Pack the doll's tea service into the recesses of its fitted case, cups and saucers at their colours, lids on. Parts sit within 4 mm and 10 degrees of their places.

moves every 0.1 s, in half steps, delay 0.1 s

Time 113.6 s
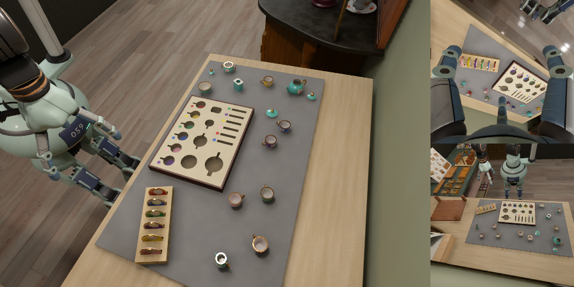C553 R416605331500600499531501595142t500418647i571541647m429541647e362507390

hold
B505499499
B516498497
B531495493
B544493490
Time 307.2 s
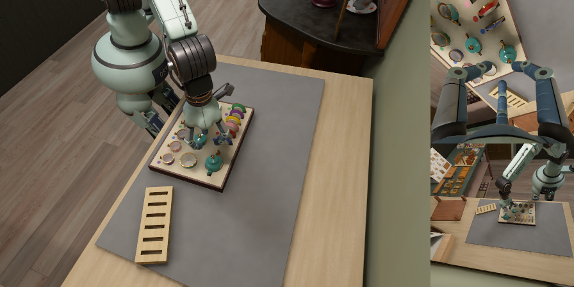C553 R482633354500600499521499402050t500466647i528516647m473516647e448537424

R474452546i506503500
R476472544
R481490536m499500500
R488502527
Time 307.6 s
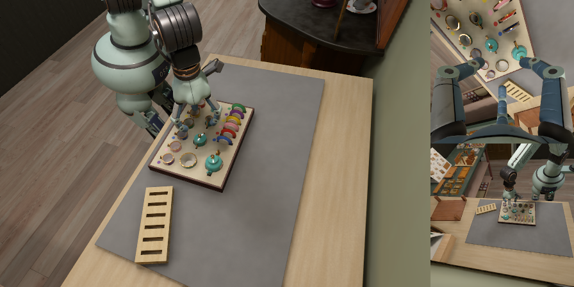C553 R476624363500600500521500402069t500457647i537521647m463522647e443526434

R493508515
R497508506
hold
R500502500
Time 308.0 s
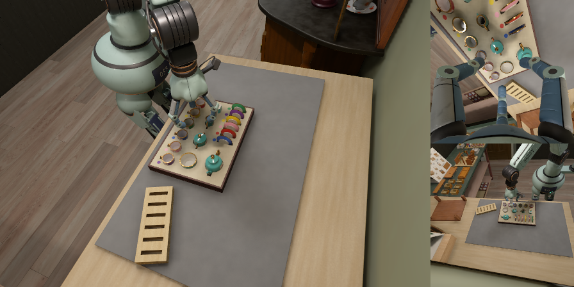C553 R475626366500600500521500402069t500457647i537521647m463521647e442523436

hold
hold
hold
hold
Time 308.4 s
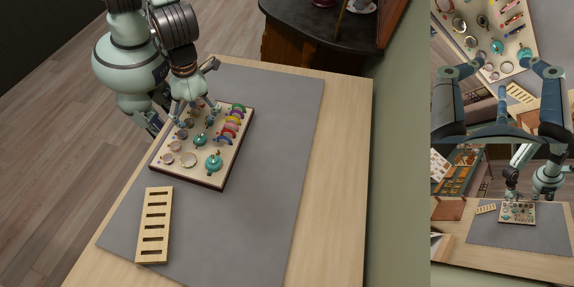C553 R475626366500600500521500402069t500457647i537521647m463521647e442524436

hold
hold
hold
hold
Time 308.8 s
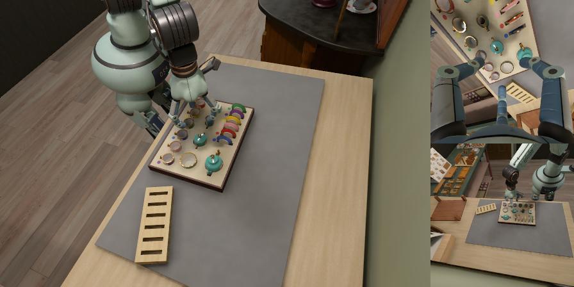C553 R475626366500600500521500402069t500457647i537521647m463521647e442524436

done
